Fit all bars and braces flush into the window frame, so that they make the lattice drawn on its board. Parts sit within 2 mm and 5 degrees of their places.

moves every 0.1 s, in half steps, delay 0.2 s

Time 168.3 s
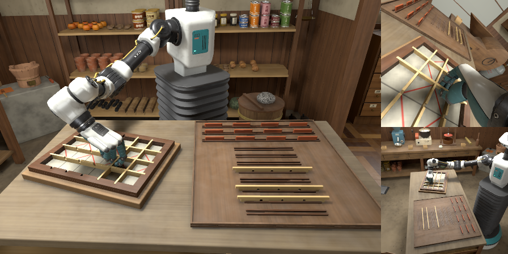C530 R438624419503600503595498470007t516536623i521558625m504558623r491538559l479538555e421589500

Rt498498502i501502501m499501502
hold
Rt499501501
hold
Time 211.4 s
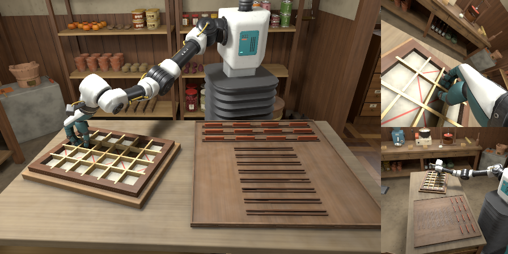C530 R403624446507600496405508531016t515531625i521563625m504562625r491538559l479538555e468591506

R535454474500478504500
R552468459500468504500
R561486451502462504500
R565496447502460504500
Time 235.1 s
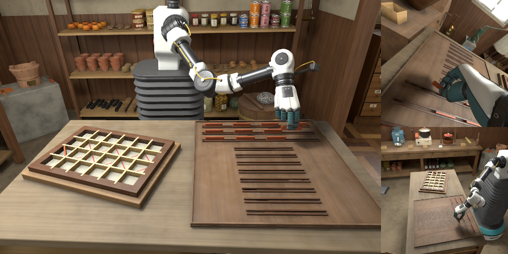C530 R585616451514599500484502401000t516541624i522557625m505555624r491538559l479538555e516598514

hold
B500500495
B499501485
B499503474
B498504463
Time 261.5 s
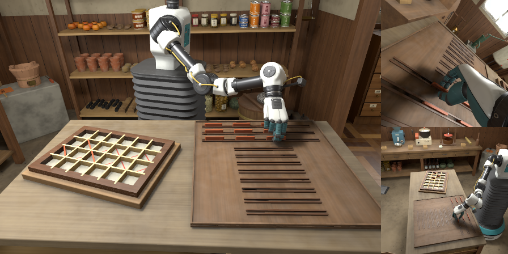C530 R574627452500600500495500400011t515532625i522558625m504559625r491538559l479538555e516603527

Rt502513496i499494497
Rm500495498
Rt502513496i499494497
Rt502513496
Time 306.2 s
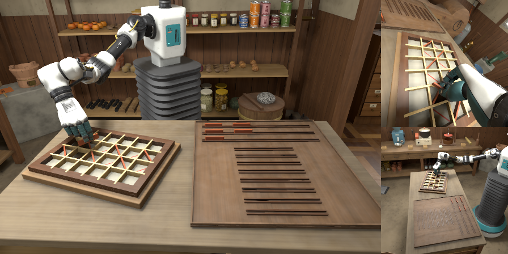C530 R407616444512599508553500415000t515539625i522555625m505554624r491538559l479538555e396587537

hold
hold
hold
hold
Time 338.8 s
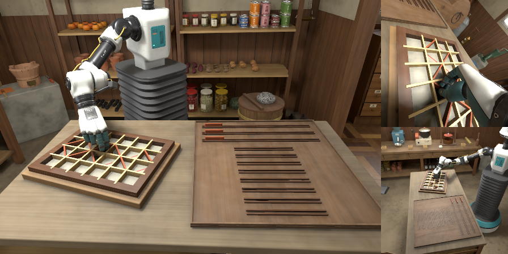C530 R423623439499600505547504412000t516539625i521555625m505554624r491538559l479538555e380598528

Rt502497499i500503500m501503500
Rt499494500i501503500m501503499
Rt498495501i501502500m500503500
Rt498497501m499504501
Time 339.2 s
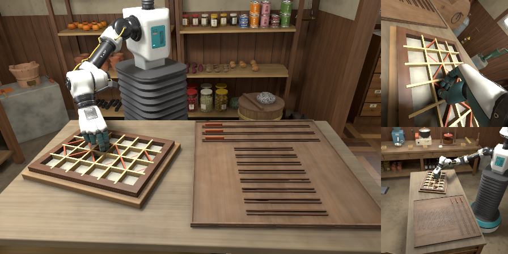C530 R423623439499600505547504412007t518536624i521558625m506557623r491538559l479538555e380598528

Rm499505502
Rm499504502
hold
Rm499500501
Rm500498501
Rm500497500
R500490502m501496499
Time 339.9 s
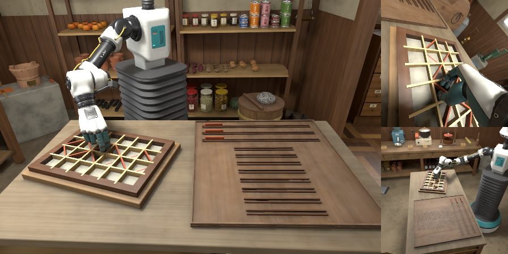C530 R424623439499600504548504412015t516531625i521560625m505561624r491538559l479538555e380598528

R500472504m501496498
R518458507500504500500m500499499
R547454513498508500500t499501500i500499500m499502501
R581466516498512500500m499503502
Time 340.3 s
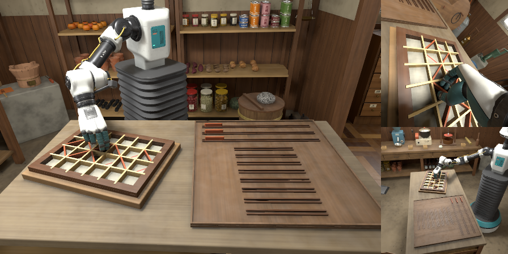C530 R423621439499600505547504412013t516531625i521560625m505557623r491538559l479538555e380597527

R603482519498516502500
R613492520498518502500
R615498522498518500500
R615496522498518500500
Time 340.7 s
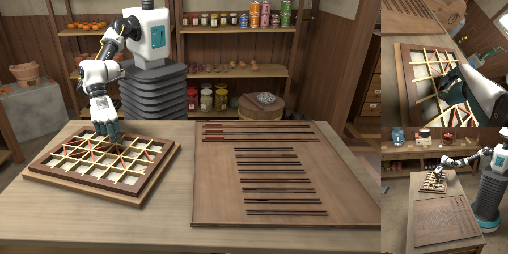C530 R439615442500600504539504408012t515532625i521559625m505559625r491538559l479538555e401606525

R613496524500518500500
R613496522498518502500
R613498522498520502500
R613498522498520502500
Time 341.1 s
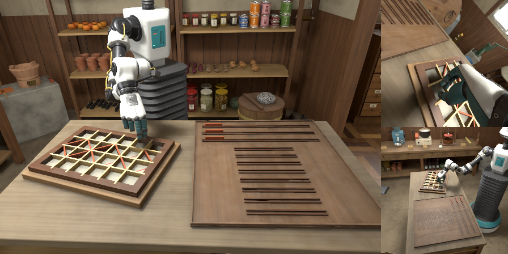C530 R458615445500600503529503404012t515532625i521559625m505559625r491538559l479538555e422610527

R615496522498518500500
R613496522498518500500
R613496522498518500500
R611496522498518500500
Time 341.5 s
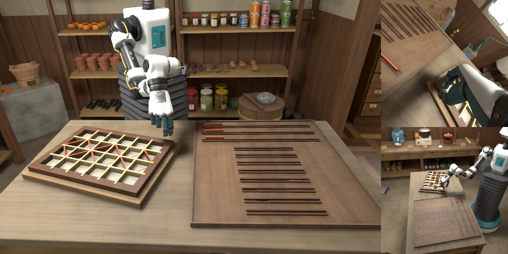C530 R480616449500600502517502401012t515532625i521559625m505559625r491538559l479538555e446608533

R611496522498518500500
R603496521498516500500
R593496519498514500500
R575498516498512500500
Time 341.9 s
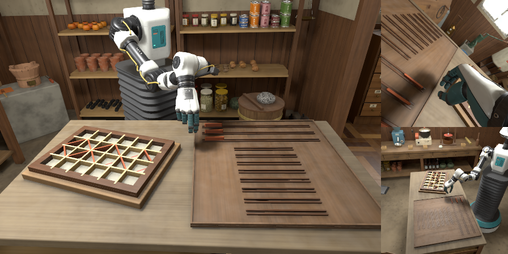C530 R502616452500600502505502400012t515532625i521559625m505559625r491538559l479538555e463600538

R556498511498510500500
R534496508498506500500
hold
R504496504
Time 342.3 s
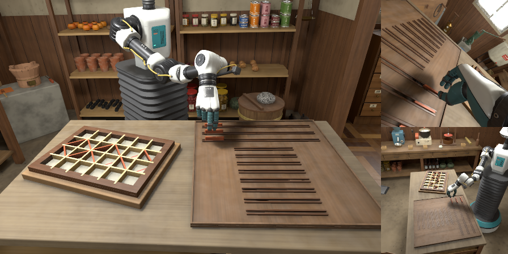C530 R517616455500600501496501400012t515532625i521559625m505559625r491538559l479538555e473591541

hold
hold
hold
R500510504
R500524504
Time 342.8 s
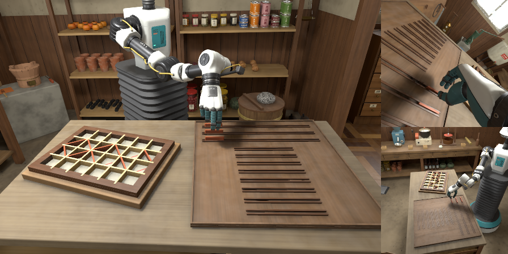C530 R519616455500600500495500400012t515532625i521559625m505559625r491538559l479538555e474590541

R498540504
R498544502
R500542502
R500530502
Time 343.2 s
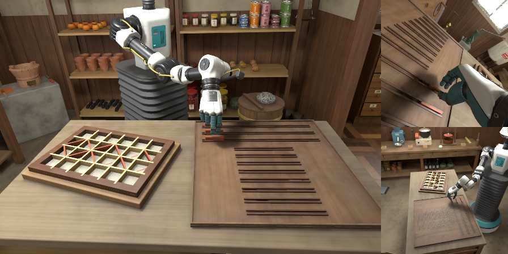C530 R519621455500600500495500400012t515532625i521559625m505559625r491538559l479538555e473592542

R500516504
hold
hold
hold
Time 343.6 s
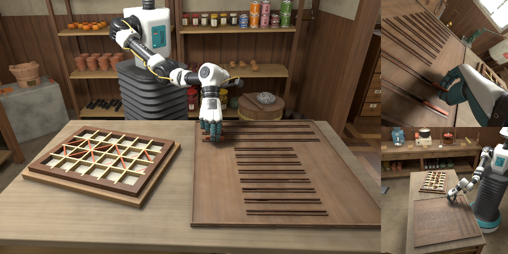C530 R519627455500600500495500400012t515532625i521559625m505559625r491538559l479538554e472594543

Rt500507499i500497499m500495498
hold
Rt500507499i500497499m500495498
Rt500507499i500497500m500496499
hold
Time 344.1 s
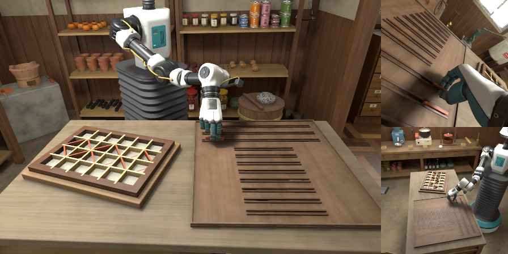C530 R519627455500600500495500400005t515537624i521557624m505555624r491538559l479538554e472594543

Rt500506499i499497499m499495498
Rt500508498i499496499
Rt500509498m500494497
Rt501511497
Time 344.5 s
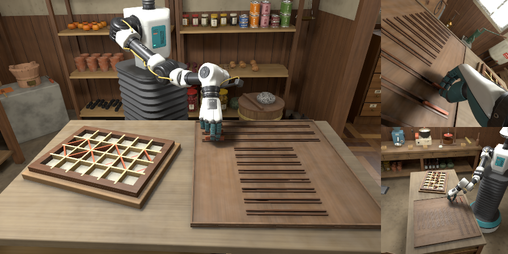C530 R519627455500600500495500400002t515538624i521556625m504555624r491538559l479538554e472594543

Rt502513496i500496499
hold
hold
hold
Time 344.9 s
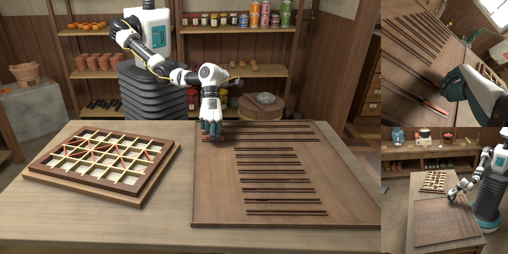C530 R519627455500600500495500400001t515539625i521555625m503555624r491538559l479538555e472594543

hold
R500498502
hold
hold
hold
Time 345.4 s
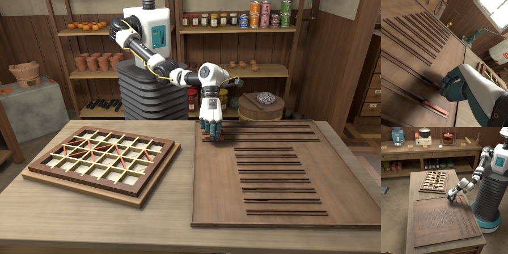C530 R519627455500600500496500400001t515540625i521555625m503555624r491538559l479538555e472594543

R500480502
R496460502
R482438495498498498500
R462434490500494498500
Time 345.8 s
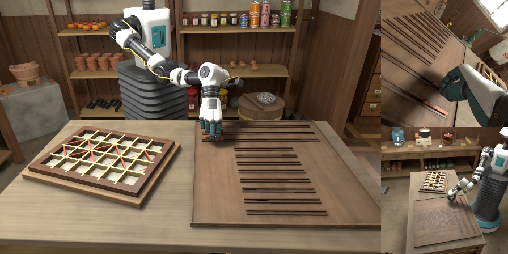C530 R519626455500600500496500400001t515540625i521556625m503555624r491538559l479538555e472594542

R431450476500488498500
R408474467500484498500
R392494462500482496500
R392496460500482496500
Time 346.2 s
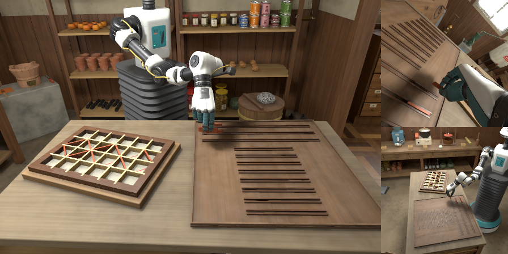C530 R510616452501600500501500400000t515540625i521556625m503555624r491538559l479538554e469594540

R392496462500482496500
R392496462500480496500
R392498462500480494500
R392498460500480496500
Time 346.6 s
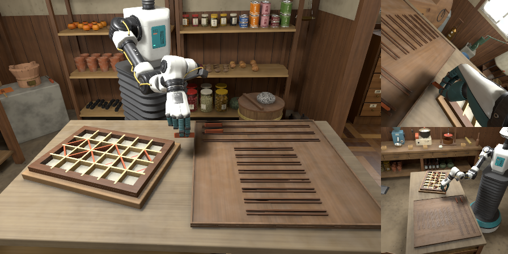C530 R490616444504600501513500401000t515540625i521556625m503555624r491538559l479538554e455602533

R392498460500482496500
R392496460500482496500
R392496462500482494500
R392496462500480494500
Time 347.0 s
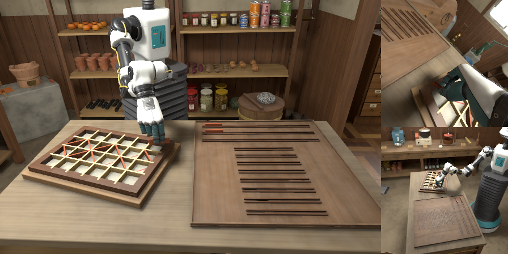C530 R469616436507600502526500403000t515540625i521556625m503555624r491538559l479538554e435604525

R394496462500480494500
R398496463500482496500
R408496467500484496500
R421496474500486496500
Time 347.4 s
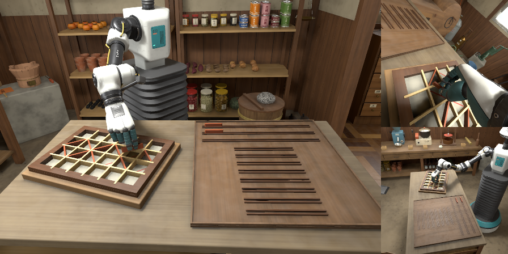C530 R448616428510599503538499408000t515540625i521556625m503555624r491538559l479538554e415600520

R441496481500490498500
R457496486498492498500
R478496495
R490496501
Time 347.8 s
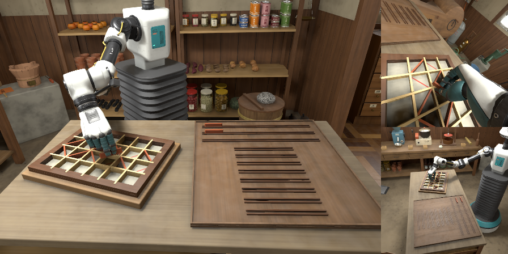C530 R434616422512599505546499411000t515540625i521556625m503555624r491538559l479538554e405593516

hold
hold
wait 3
R502496504
hold
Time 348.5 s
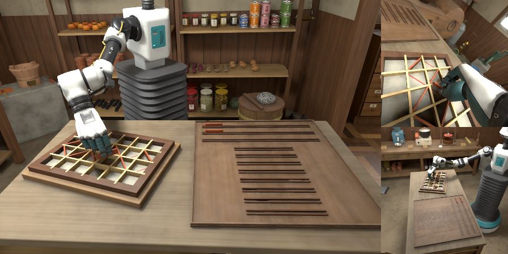C530 R432616421512599504547498412000t515540625i521556625m503555624r491538559l479538554e403592516

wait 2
R500496504502498498500
R500498504502496496500
R500498502502494494500
R500500502502494494500
R500500502502494494500
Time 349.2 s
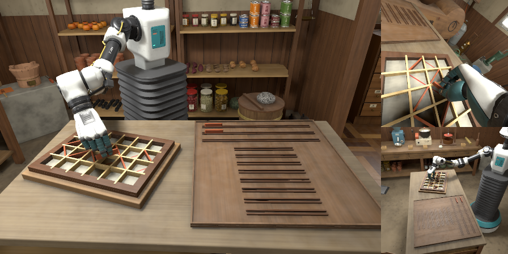C530 R432616421514599506549498413000t515540625i521556625m503555624r491538559l479538554e404592516

R500502504
R500504504
R500506504502500498500
R498506504502500496500
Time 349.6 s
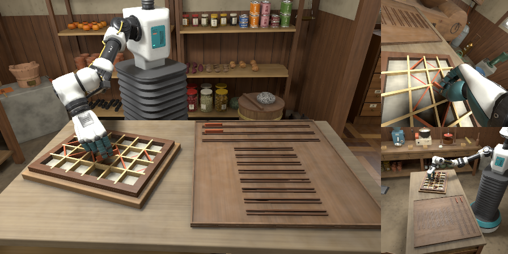C530 R432617421516598508551498414000t515540625i521556625m503555624r491538559l479538554e404590515

R496504502
R494502502
R494498502498500502500
R496496502498500506500
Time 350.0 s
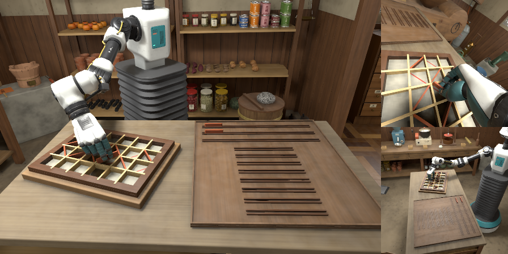C530 R431619421518598509552498414000t515540625i521556625m503555624r491538559l479538554e403590515

R500500504493502512500
R504502506491502518500t500505497i500494498
R506508508491500518500m501494497
R506506506493500516500t499506497
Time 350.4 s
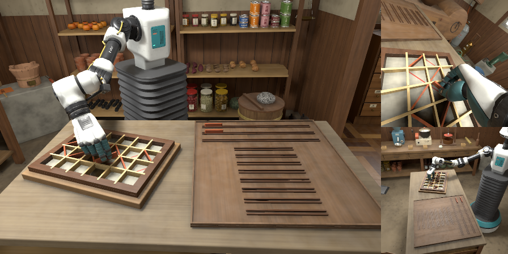C530 R431620421513599506551498414000t516540625i521556625m503554624r491538559l479538554e404590515

R506506506495500510500t500512496i499494498m501494497
R504506506498500506500t499513495i499494498
R502506504m501494497
R500504504
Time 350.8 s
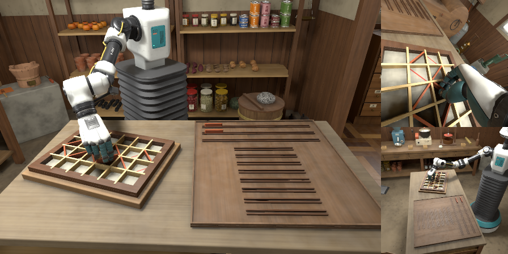C530 R432622421504600502551499414000t516538624i521555625m504553623r491538559l479538554e405594517

hold
R500498504
hold
hold
